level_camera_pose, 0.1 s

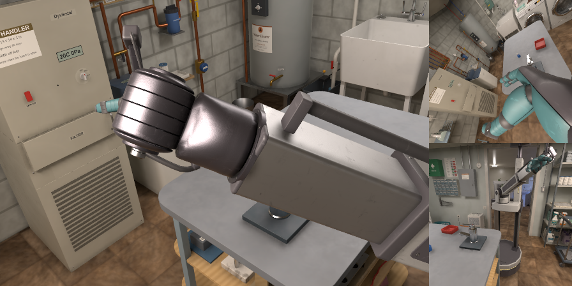R -148 255 537, -74 30 60, 67 36 65, 93, tips 15 -7 122, 24 101 120, 6 102 123, -9 31 78, -19 33 72. Camera 1678, -5 53 85, 100 9 0
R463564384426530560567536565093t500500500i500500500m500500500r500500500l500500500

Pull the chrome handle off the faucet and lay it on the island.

R466557394426513566567525570076t500511500i500492502m500489500r500500499l501500499
